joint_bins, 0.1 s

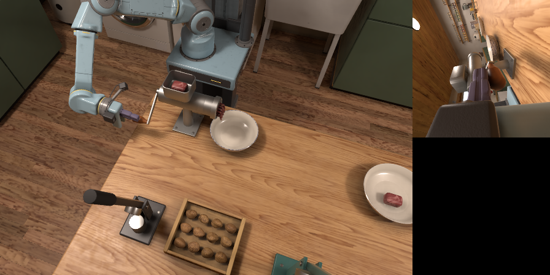R joints 43 57 35 91 21 95 -72, 587 -17 114, -2 99 -11, 0 -11 -99, 0. Torso joints 532. Base. Camera 1071 413 959, -50 -18 -85, -35 94 0

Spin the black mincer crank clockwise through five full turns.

133 130 127 141 129 121 119 0 128 128 128 128
